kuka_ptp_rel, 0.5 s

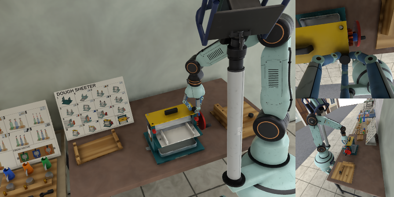R joints -36 -3 125 -6 51 167, 266 194 225, -1 0 -100, -61 -79 0, 23, tips 0 -19 146, 17 10 146, -16 10 146. Torso joints 251. Base. Camera -596 655 978, 80 -21 -57, -31 -95 -10

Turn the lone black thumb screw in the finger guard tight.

GRIP(37.6)
SET_thumb({thumb_x 0.0, thumb_y -27.5, thumb_z 9.7})
SET_index({index_x 26.8, index_y 16.2, index_z 13.7})
SET_middle({middle_x -27.0, middle_y 18.1, middle_z 14.6})
